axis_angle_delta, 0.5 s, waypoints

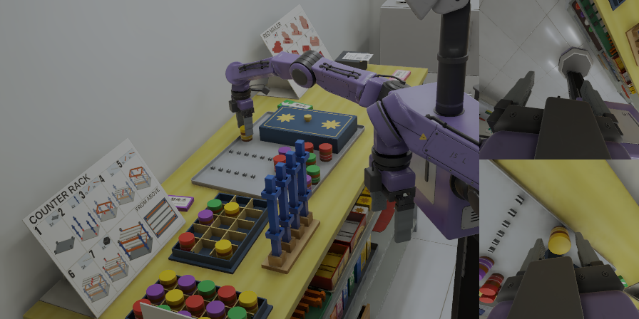R 399 -762 52, 0 0 -100, 16 -99 0, 63. L 332 301 347, 0 0 -100, -1 -100 0, 94. Base. Camera 739 1169 1035, -14 -86 -49, -97 21 -11

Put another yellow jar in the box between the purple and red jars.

right position: -0.1 0.0 -0.2; rotation: -0.72 0.58 -0.39 0.1; gripper: 2.3
left position: -0.1 0.0 -0.1; rotation: 0.15 -0.03 0.99 0.5
base: 0.0 0.0 0.0
